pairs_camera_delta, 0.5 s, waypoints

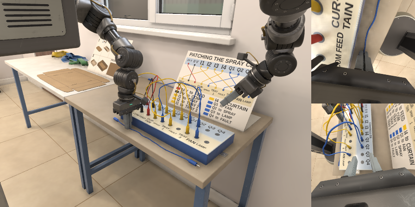R 249 -11 759, -54 55 64, 57 -33 75, 36. L -117 94 918, -1 92 40, -66 29 -69, 2. Base. Camera 1208, 1 -92 -40

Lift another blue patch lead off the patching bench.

R: position x=+0 y=+0 z=+0 | L: position x=+0 y=-25 z=-11 rotation rx=-0.1 ry=-0.1 rz=+0.0 grip=-2 | base forward=+0 left=+0 turn_left=+0.0
